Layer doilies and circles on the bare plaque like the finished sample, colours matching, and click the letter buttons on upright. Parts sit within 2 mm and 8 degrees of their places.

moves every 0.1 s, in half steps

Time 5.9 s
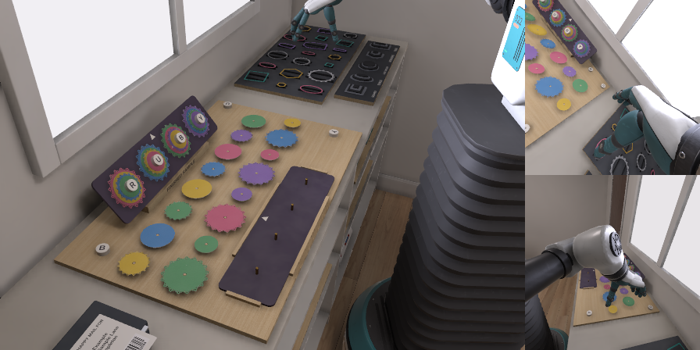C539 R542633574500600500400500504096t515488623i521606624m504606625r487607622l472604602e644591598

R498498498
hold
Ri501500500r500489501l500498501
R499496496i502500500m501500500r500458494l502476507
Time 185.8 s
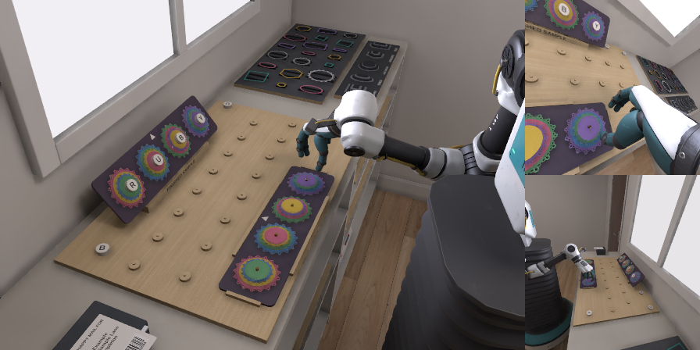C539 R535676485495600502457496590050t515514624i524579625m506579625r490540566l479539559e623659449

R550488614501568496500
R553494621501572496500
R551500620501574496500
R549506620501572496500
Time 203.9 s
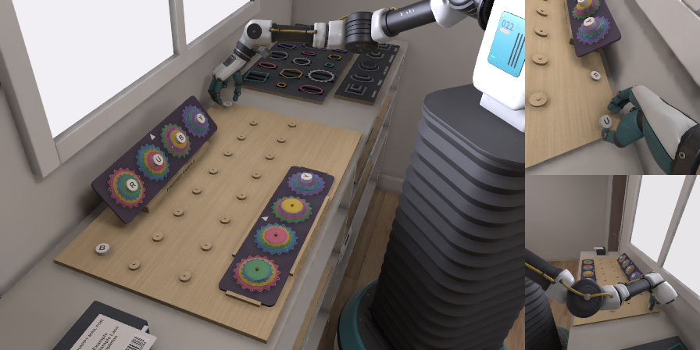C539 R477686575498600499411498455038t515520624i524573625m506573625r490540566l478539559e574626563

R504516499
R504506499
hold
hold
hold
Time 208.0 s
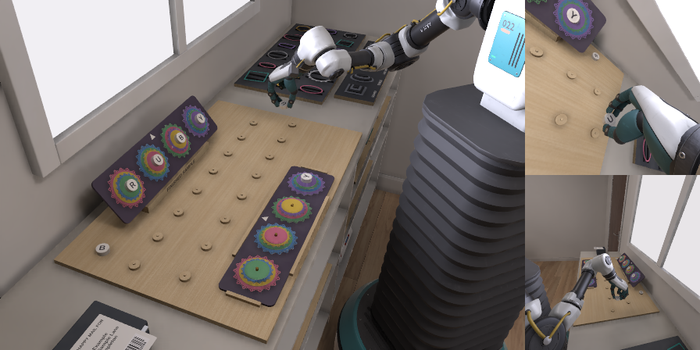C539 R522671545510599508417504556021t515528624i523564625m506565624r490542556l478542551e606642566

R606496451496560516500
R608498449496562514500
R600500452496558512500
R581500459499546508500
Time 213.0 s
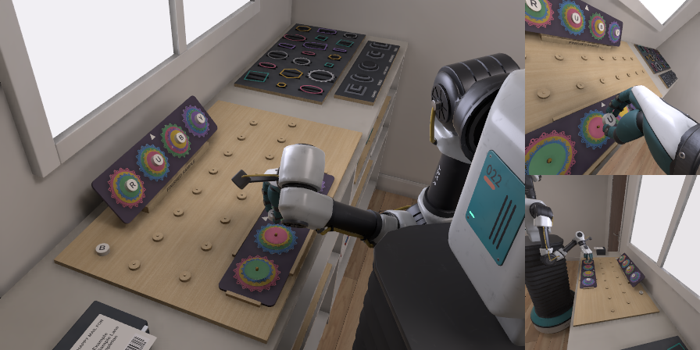C539 R509671427499600502481498598021t515528624i524563625m506565625r490543556l478542551e583663404

hold
hold
hold
hold
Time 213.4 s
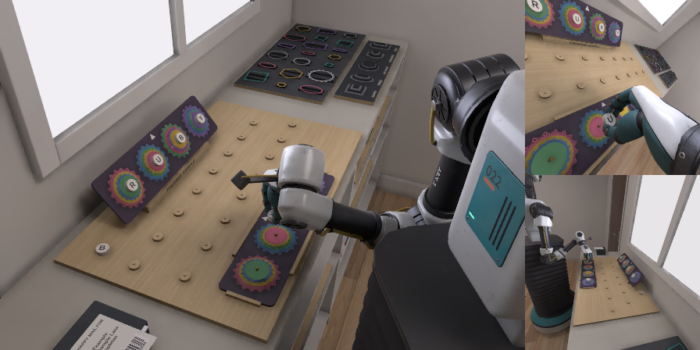C539 R508671426499600503481497598021t515528624i524563625m506565625r490543556l478542551e583663403

hold
hold
hold
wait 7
R503508496500502500500
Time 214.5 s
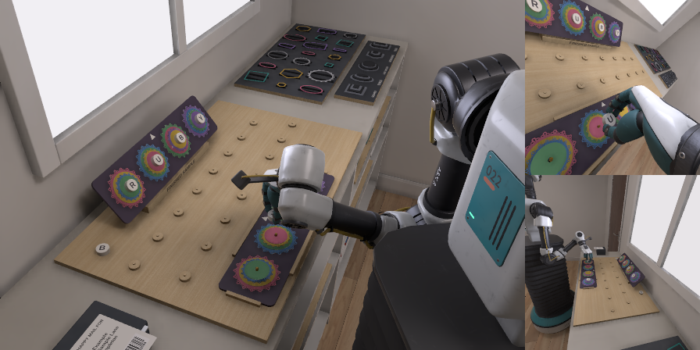C539 R508671427499600502481497598021t515528624i524563625m506565625r490543556l478542551e583663403

R507518497500504500500
R508530497500506500500
R507536497
R505538497
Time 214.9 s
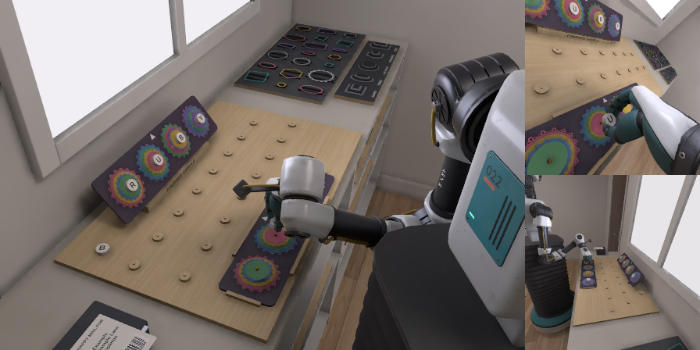C539 R510678426499600502484498599021t515528624i524563625m506565625r490543556l478542551e586663402

R503536496
R500528498
R498522498
R498514498
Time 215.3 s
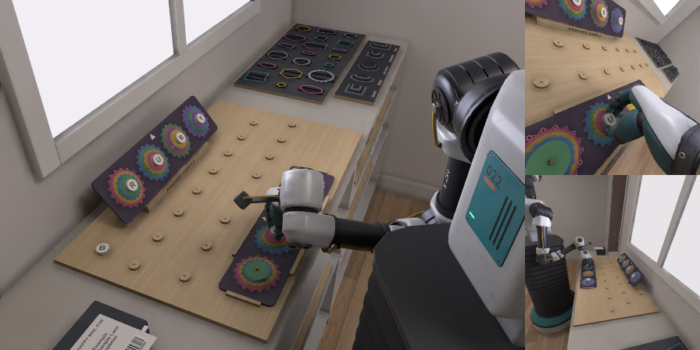C539 R510683426499600502484497599021t515528624i524563625m506565625r490543556l478542551e590663401

R500512498
R500506498
hold
hold
Rt501507499i499496499m500498500
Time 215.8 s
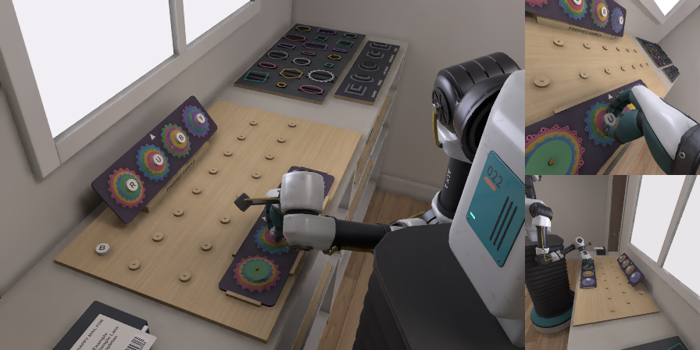C539 R510684426499600503484497599021t515528624i524563625m506564625r490543556l478542551e590663401

Rt500501500i500500501m500499500
Rt500498500i500502500m500502500
Rt500496500i500504500m500504500
Rt500492500i500509500m500509500r500499502l500499501
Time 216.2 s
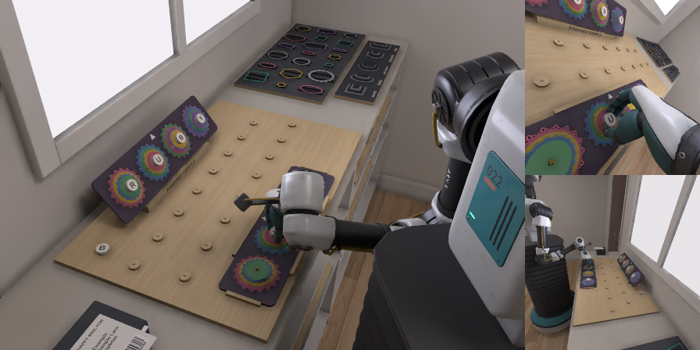C539 R510684426499600502484497599025t515526624i524565625m506566625r490543556l478542551e590663401

Rt500492500i500510500m500507500r500500504l500500503
Rt500493500i500509500r500499504l500499504
Ri500502500
R498494498t500499500i500499500r500497504l501498504
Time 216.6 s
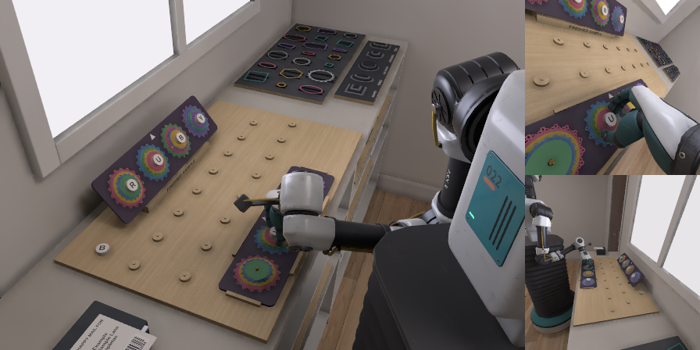C539 R510685426499600502484498599041t515519624i524575625m506573625r490542560l478541555e590663401

R498488498t500501500i500498500m500500501r500498504
R498476498t500504500r500499505l501499504
R500466498t501511498i500496499m500496499r500500501l500500501
R484460496500498500500t500501500i500499500m501500500r500500502l500500501
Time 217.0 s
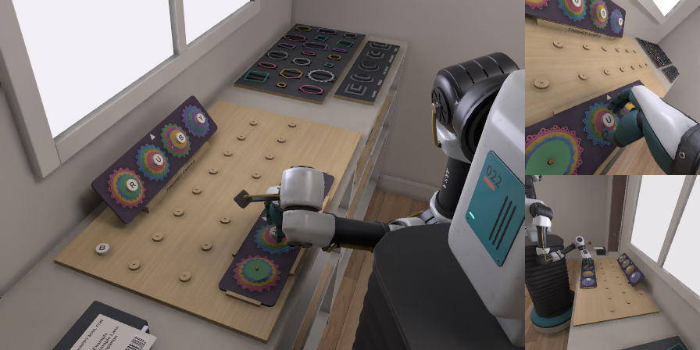C539 R510681426499600502484498599035t515522624i524573625m506572625r490540565l479539559e589663401

R458462494500494500500m500501500
R426468492500488500500
R402478490500484500500i500501500
R387484488502480500500
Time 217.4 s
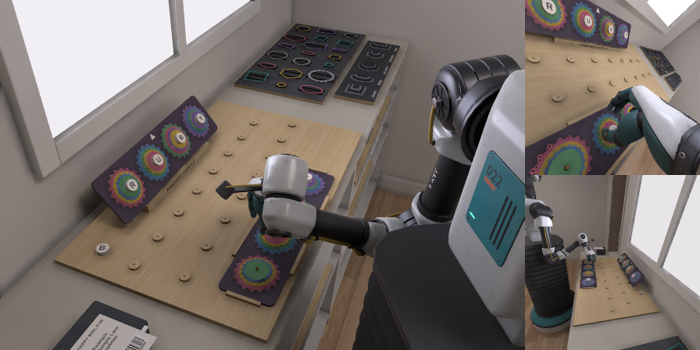C539 R499676425499600502478498597037t515521624i524573625m506573625r490540566l479539559e576664400

R381490485502478500500
R383492485500478500500
R383496487500478500500
R383498487500480502500
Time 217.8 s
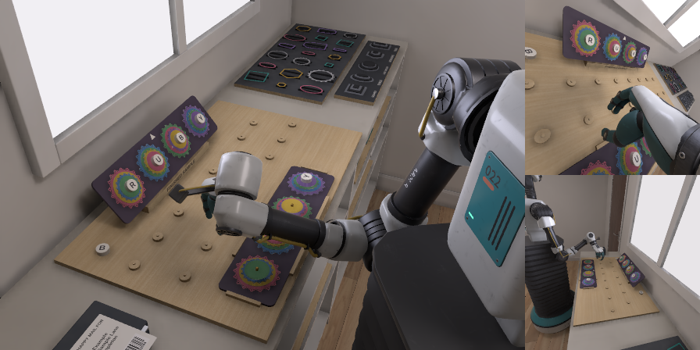C539 R476674423500600502464498593038t515521624i524573625m506573625r490540566l479539559e556663397

R383502487500480502500
R383504485500478502500
R383506487500478502500
R383508487500478502500
